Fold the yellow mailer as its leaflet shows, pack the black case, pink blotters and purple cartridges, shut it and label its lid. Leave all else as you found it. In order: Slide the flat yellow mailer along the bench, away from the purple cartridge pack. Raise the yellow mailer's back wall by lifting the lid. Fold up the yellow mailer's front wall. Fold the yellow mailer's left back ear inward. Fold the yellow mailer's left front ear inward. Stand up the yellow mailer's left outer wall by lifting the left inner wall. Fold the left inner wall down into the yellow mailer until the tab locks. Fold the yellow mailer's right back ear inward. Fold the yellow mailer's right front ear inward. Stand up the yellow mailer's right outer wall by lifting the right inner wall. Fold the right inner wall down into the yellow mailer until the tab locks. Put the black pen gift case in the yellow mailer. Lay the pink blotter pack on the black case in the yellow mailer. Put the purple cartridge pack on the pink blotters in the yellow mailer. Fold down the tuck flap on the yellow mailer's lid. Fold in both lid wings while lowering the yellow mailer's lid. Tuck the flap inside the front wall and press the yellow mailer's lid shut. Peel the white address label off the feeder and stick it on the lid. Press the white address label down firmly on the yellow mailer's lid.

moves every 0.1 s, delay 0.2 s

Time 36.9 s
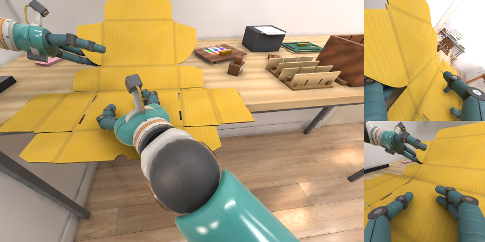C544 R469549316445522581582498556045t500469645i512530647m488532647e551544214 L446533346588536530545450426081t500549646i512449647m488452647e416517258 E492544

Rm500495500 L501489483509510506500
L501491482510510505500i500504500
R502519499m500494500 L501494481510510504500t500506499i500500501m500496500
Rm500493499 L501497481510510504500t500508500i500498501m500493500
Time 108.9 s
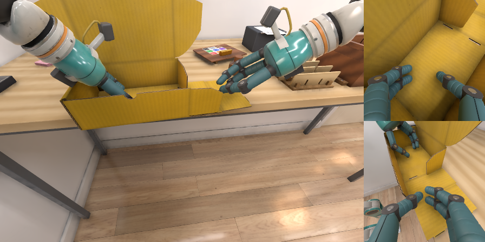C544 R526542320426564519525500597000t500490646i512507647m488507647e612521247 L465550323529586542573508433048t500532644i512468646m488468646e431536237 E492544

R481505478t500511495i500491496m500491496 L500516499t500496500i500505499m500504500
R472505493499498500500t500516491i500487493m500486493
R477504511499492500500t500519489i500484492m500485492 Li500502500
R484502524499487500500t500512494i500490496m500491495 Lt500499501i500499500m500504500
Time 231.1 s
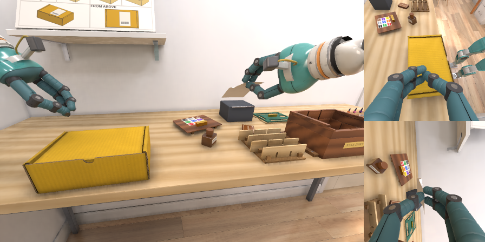C522 R540510346466530589494405530000t500492645i512505646m488505647e593542248 L432526332564577503505500400000t500504645i512496646m488494646e395498257 E490522

R459496474502499501500
R457498476
R455499478501499500500
R453500482
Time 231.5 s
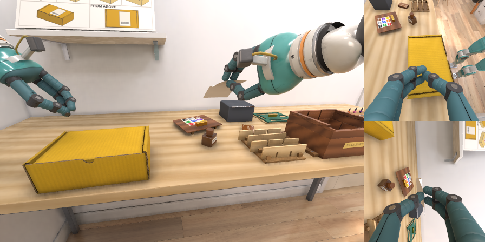C522 R523508334465528589495404528000t500492645i512506647m488506647e580546247 L432526332564577503505500400000t500504645i512496646m488494646e395498257 E490522

R451502484501499500500
R449506485502499500500
R448508486
R447511488501499500500
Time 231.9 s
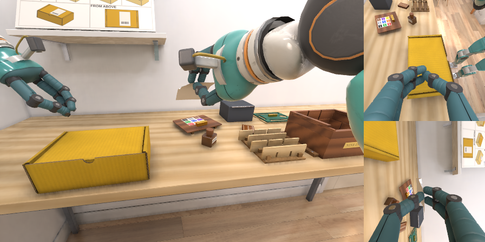C522 R502509327464527589494404526000t500492645i512506647m488506647e564549245 L432526332564577503505500400000t500504645i512496646m488494646e395498257 E490522

R445513490502499500500
R443516492
R441518494501498501500e469495495
R439519496502498501500e470493498
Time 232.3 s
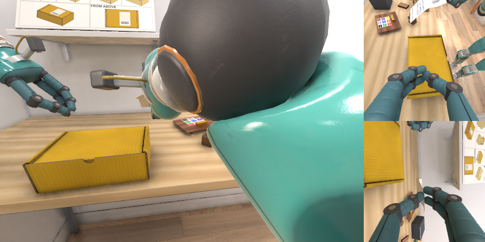C522 R478515323463525590494403524000t500492645i512506647m488506647e548549240 L432526332564577503505500400000t500504645i512496646m488494646e395498257 E490522

R442519498e470491499
R463513498501499500500t500506497i500494497m500495498e480494499
R487504499t500507497
Ri500493497
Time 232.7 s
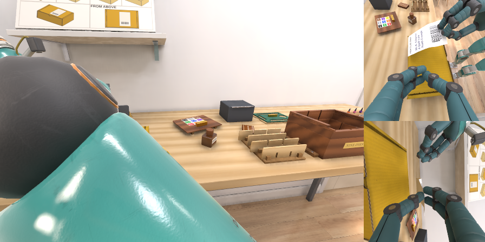C522 R456522321462522590495403522000t500492645i512505646m488506647e537546240 L432526332564577503505500400000t500504645i512496646m488494646e395498257 E490522

Rt500505498i500496498m500496498
hold
hold
R501501501i500495498m500497499
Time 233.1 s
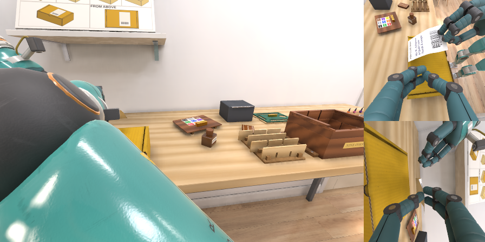C522 R456522321461522589495403522000t500492645i512506646m488505647e537546240 L432526332564577503505500400000t500504645i512496646m488494646e395498257 E490522

hold
hold
R501500500
hold
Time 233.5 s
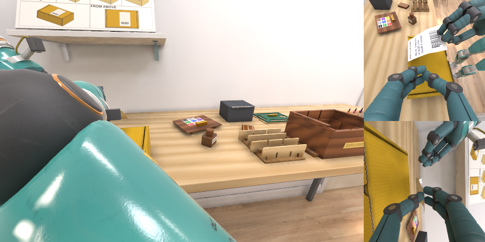C522 R456522321461522589495403522000t500492645i512506646m488506647e537546240 L432526332564577503505500400000t500504645i512496646m488494646e395498257 E490522

hold
Re504499508
Re511496523
R499499500e516493534
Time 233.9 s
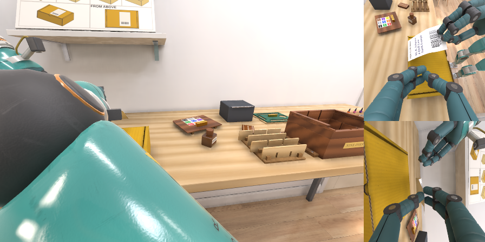C522 R456522321461522589494403522000t500492645i512506646m488506647e538546241 L432526332564577503505500400000t500504645i512496646m488494646e395498257 E490522

Re517490538
Re516487537
Re514486533 Lt500499499
hold
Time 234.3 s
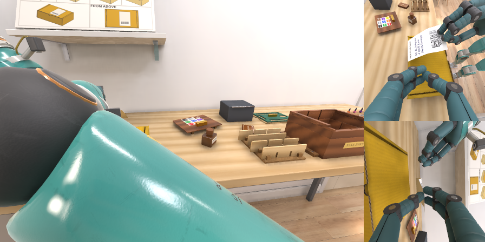C522 R456522321461522590494403522000t500492645i512506646m488506647e544542256 L432526332564577503505500400000t500504645i512496646m488494646e395498257 E490522

hold
hold
hold
R500509501499499500500e504500501 L502501501500500499500
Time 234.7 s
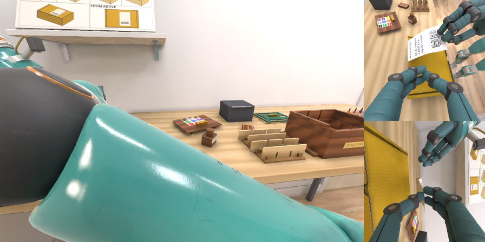C522 R456522321461523589494403522000t500492645i512506646m488506647e546540260 L432526332564577503505500400000t500504644i512496646m488494646e395498257 E490522

R499518502498499500500e506501500 L505503502
R499521502497498500500 L506504503500500498500
R499518501496498499500 L505504502500500498500
R500514499494498499500 L505503502500500498500
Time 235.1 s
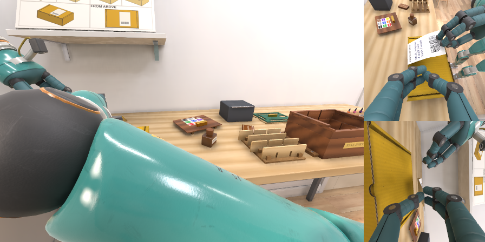C522 R456528322460525588494403525000t500492645i512506646m488506647e548540260 L433527332565576504505500400000t500504644i512496646m488494646e396498258 E490522

R501511498492499498500 L505503502500500498500t500497500
R501509497490500498500 L505503503500500498500
R501507496488500497500 L505504503
R501506495487500497500 L505504502500500498500t500498499
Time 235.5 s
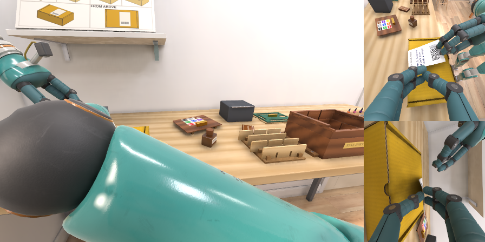C522 R456534321459536584491407535000t500492645i512506646m488506647e548541259 L435528333567574503505500400000t500504645i512496646m488494646e397499258 E490522

R500505496487501497500 L505504502t500499499i500502499
R500506498487501497500 L505504502500500498500
R500505499487500497500e490494506 L505503503
R500504499486500497500e490493508 L505503502500500498500
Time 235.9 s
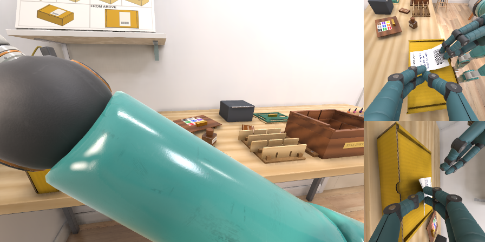C522 R456537319462553576487416552000t500492645i512505646m488506647e543539260 L438530334569572503505500400000t500504645i512496647m488494646e399500259 E490522

R500503499486500497500 L505503502
R500503499486500497500 L505504502500499498500
R500502500486500497500 L505503502
R500502500491500498500i500496498m500495498 L503502501500500499500
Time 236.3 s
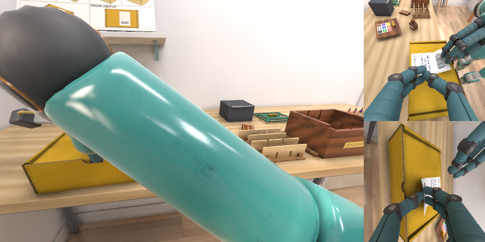C522 R456538319464568564484428568000t500492645i512505646m488506647e539536263 L440531335571570504505500400000t500504645i512496646m488494646e400501260 E490522

Rt500506497
Rt500507497i500495498m500493497
Rt500508496
hold
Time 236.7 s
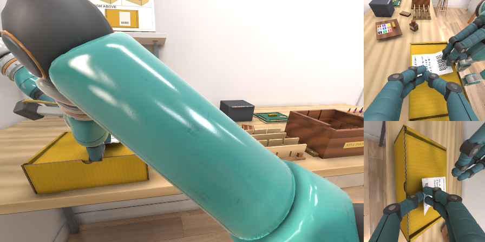C522 R456539319466574558483434573000t500491645i512505646m488507647e536535264 L441531336572570504505500400000t500504645i512496646m488494646e401501260 E490522

L500500501
R500500499500499500500 L508503502
R499500497500498500500 L521508505
R499500496499498500500 L527512506
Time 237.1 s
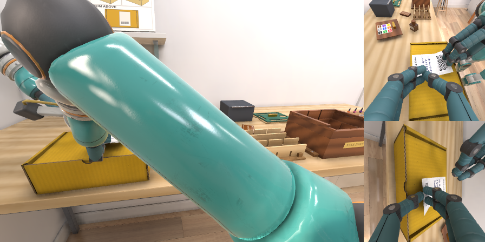C522 R456539319466574558482434573000t500491645i512505646m488507647e537535264 L442532336572570504506500400000t500504645i512496646m488494646e401502260 E490522

R499500496 L524513506
R499500498500499500500 L516514504
L510514503
L505512501
